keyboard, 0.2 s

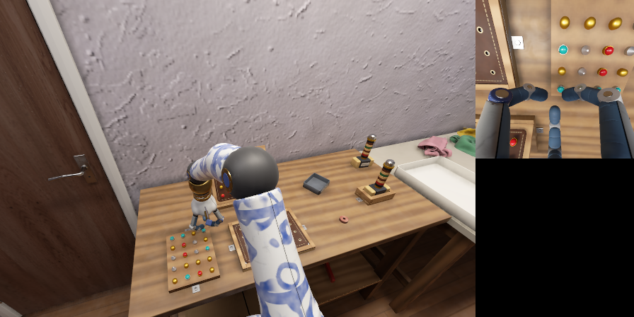R -117 659 512, 1 100 -1, -98 1 20, 25, tips 0 -20 132, 18 10 133, -18 10 133. Base. Camera 729, 0 57 82, 100 0 0

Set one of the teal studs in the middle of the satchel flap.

> a11 f11 w6 e1
